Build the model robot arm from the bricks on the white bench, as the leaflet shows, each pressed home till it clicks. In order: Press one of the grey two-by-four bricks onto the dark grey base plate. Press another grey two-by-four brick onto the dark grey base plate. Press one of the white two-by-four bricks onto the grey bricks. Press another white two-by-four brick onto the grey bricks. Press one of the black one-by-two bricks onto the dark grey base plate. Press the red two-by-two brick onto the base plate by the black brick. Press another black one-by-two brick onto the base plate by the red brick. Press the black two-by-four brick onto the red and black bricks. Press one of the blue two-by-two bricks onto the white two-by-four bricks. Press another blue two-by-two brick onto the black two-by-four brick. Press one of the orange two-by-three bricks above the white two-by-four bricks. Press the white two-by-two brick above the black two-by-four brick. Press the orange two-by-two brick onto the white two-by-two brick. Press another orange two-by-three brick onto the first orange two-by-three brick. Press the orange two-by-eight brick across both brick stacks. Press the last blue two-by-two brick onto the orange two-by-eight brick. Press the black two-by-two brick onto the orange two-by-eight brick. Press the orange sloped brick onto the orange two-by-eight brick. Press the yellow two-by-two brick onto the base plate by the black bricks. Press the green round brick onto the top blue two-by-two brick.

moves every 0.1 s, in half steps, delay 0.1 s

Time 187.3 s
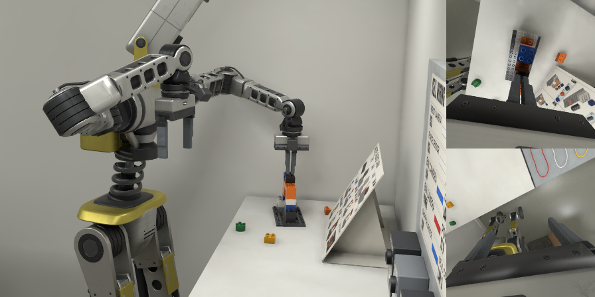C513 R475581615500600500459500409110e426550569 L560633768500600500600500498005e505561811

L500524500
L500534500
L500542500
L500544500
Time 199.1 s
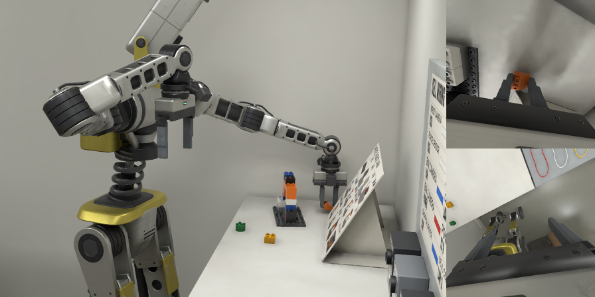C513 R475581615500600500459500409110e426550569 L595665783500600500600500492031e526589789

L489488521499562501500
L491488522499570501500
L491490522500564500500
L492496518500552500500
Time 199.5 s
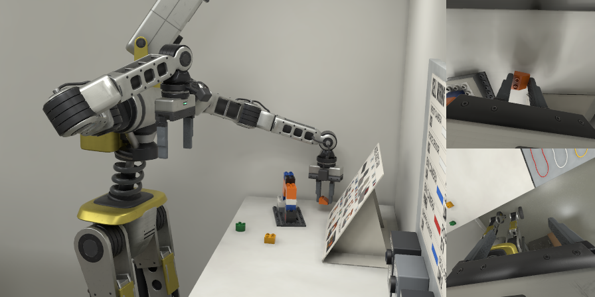C513 R475581615500600500459500409110e426550569 L593662788500600500586500448031e524586793

L491502517501536501500
L491508517501524501500
L495520513500512500500
L497530508
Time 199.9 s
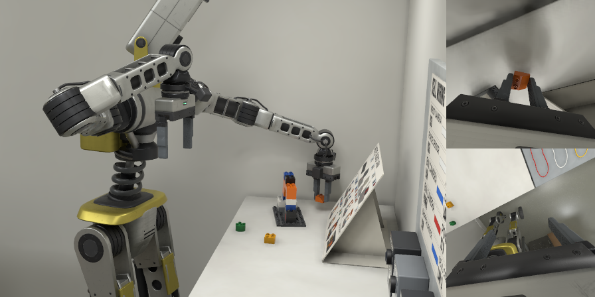C513 R475581615500600500459500409110e426550569 L591663792500600500570500429031e523586794

L500526503
L499516501500500500500
L500508500
hold
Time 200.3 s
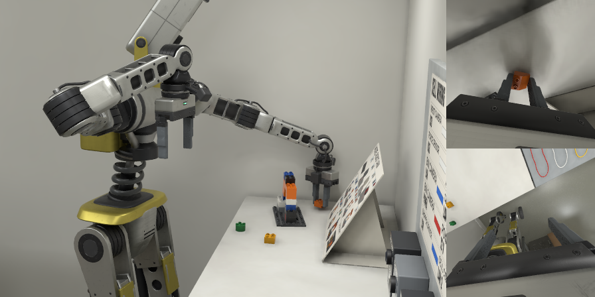C513 R475581615500600500459500409110e426550569 L591668792500600500570500428031e523588792

hold
hold
L500506500
L500510500
L500510500
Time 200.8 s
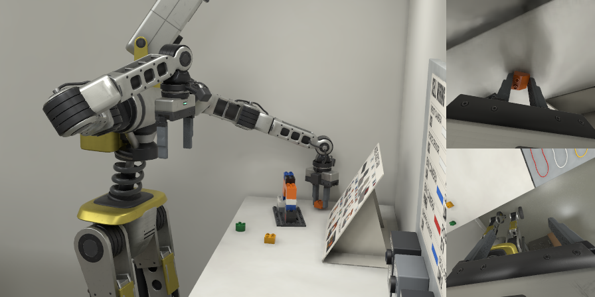C513 R475581615500600500459500409110e426550569 L591669792500600500570500428031e524589792

L500506500500500500516
hold
hold
L500500500
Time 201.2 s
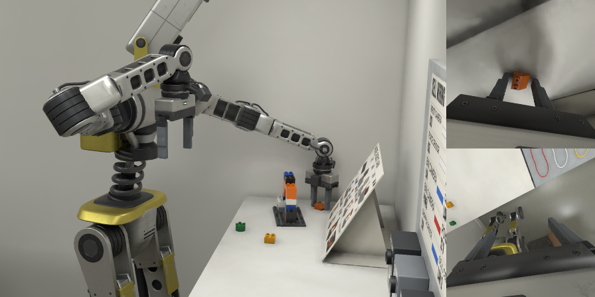C513 R475581615500600500459500409110e426550569 L591670792500600500570500428047e524589791

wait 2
L500488500
L500476500
L500468500500490500500
L500466500500478500500
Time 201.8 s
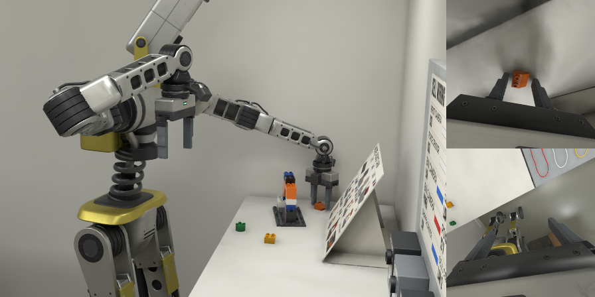C513 R475581615500600500459500409110e426550569 L591666792500600500572500430047e523587793

L500470500500458500500
L500478500500438500500
L500484500500424500500
L501486501500414500500
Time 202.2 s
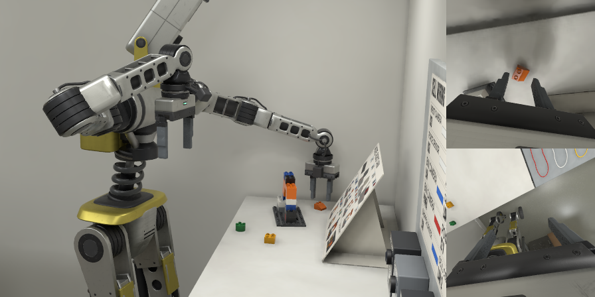C513 R475581615500600500459500409110e426550569 L591661792500600500591500458047e522585795

L500484500500410500500
L500484500500410500500
L499484501501412499500
L499486501501418499500
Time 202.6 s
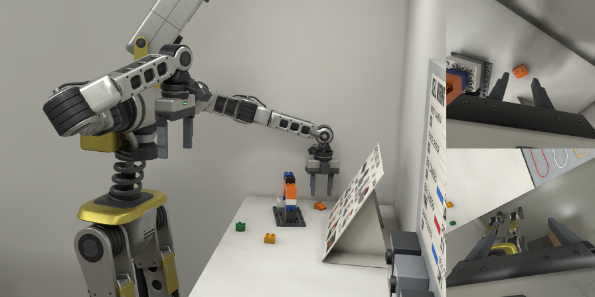C513 R475581615500600500459500409110e426550569 L591658792500600500597500523047e521583796

L499488501500432500500
L499490501500448500500
L499496501500464500500
L499506501500476500500
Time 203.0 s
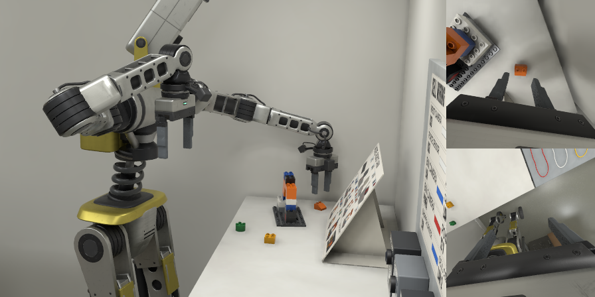C513 R476581615500600500459500409110e426550569 L591655793500600500577500564047e521582797

L500522500500488500500
L500532500500496500500
L499528499
L500518500
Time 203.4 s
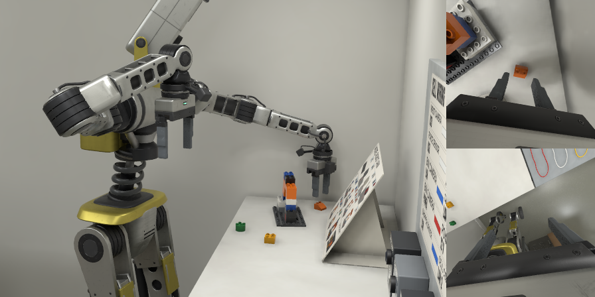C513 R476581615500600500459500409110e426550569 L591660793500600500571500570047e521585796

L500510500
hold
hold
hold
